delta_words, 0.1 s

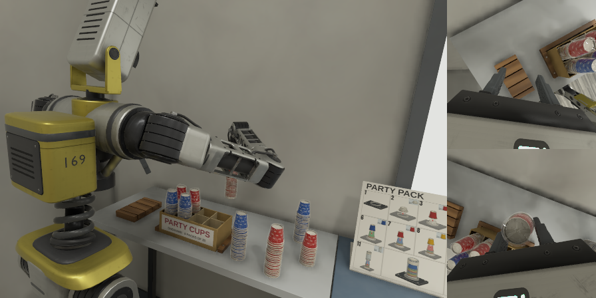R 60 340 1079, -5 91 41, 99 -1 15, 48. L -302 357 1117, 38 91 16, 40 0 -92, 63. Base. Camera 555, 2 22 98, 100 -7 0

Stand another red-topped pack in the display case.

R left 33 near 41 ccw 4 close 4 L right 0 B500500500
